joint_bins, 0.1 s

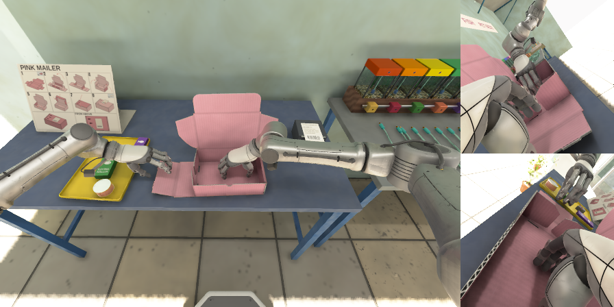R joints 57 42 -74 106 75 -44 -18, 569 -22 18, 4 2 -100, 4 100 2, 76, tips 11 3 133, 25 95 136, 7 95 136, -11 97 132. L joints 25 61 -29 101 118 -61 -68, 550 267 60, 5 -37 -93, -7 92 -38, 74, tips 11 -6 134, 25 -96 135, 6 -96 135, -11 -97 131. Torso joints 733. Base. Head 0 48. Camera 131 2 630, 67 0 -74, 0 -100 0

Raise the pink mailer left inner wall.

128 128 128 128 128 128 128 179 128 128 128 128 128 128 128 128 128 128 128 128 127 125 128 123 130 125 122 183 128 128 128 128 128 128 128 128 128 128 128 128 128 128 128 128 128 128
